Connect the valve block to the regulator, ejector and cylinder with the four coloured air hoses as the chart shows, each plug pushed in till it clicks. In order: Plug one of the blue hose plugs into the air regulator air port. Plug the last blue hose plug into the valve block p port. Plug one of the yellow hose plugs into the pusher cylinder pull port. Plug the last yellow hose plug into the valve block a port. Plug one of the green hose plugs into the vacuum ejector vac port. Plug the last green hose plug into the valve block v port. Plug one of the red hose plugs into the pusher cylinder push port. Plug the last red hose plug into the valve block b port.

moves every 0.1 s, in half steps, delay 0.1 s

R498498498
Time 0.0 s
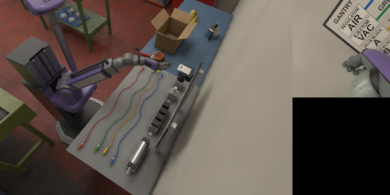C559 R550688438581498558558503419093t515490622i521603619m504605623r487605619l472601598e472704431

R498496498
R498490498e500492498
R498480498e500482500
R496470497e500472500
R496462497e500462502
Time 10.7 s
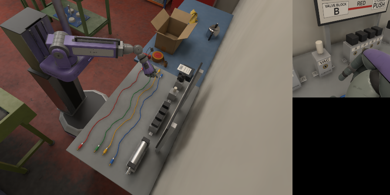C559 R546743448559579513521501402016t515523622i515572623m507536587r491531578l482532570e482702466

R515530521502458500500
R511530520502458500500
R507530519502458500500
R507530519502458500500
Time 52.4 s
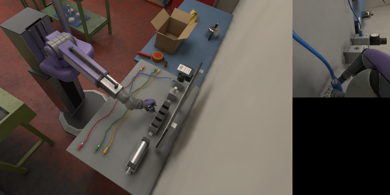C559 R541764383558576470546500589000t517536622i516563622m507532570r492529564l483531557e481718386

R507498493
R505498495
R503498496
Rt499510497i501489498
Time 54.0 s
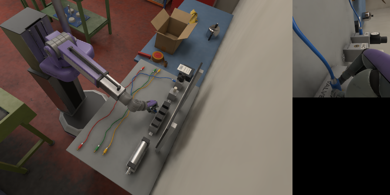C559 R544764381559576472543500590000t518536622i516561622m507532570r492529564l483531557e485719383

hold
hold
R500502498t500520491i503480493r500500499l501500500
R494502501t500499500i500499500r500501500l499500500
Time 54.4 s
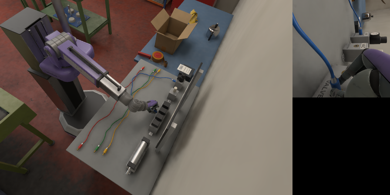C559 R545764381559576472543500590000t518536622i516561622m507532570r492529564l483531557e486718383

R494502501i500501500r499500500l500500501
Rr499500500l500500501
Rt501500500r500499500l501500500
Rt501499500i501500500
R491500504502502502500t501495499i500504500m500500501l501500501
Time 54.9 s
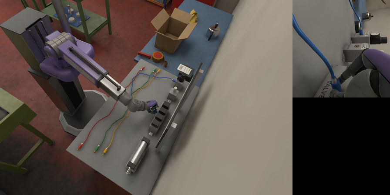C559 R544764381559576472543500590000t518534622i516563622m507532570r492529565l482531557e485719383

R486502508503506505500t499491499i499507500m500500503r500500504l500500506
R484502511503510507500t497493500m500502511r500502509l500500505
R486502512503510507500t497497500i499502500m500501508l500501509
R489500506i500499500m500501508r499501506l500501504
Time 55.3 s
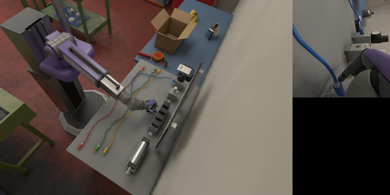C559 R542765382555578470547500588009t517527622i515570623m507533576r492529571l482531561e484718385

Rt499501500i500498500m500501506r499501505l500502507
R498498500l500501502
Rl500501502
Rm500501503r500501501l500500502
Rt500502500m499502503l500500504
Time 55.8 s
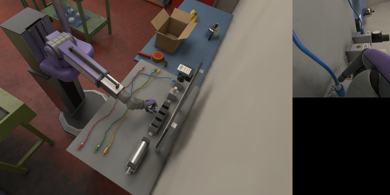C559 R541765383553579470549500587009t515527622i515568623m507534584r491531577l482532568e483718386

Rt500504500i500498500l500500503
hold
Rt500504500i500498500
Rt499503501i500497500
Rt499503500
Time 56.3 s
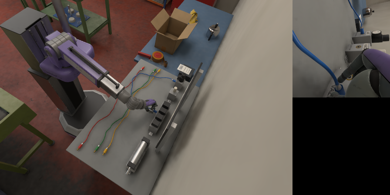C559 R541765383553579470549500587004t516532622i515566623m506536587r491532578l482532570e483718386

Rt499504500i500496499
Rt500505500i500495499
Ri500497500
Rt501504498
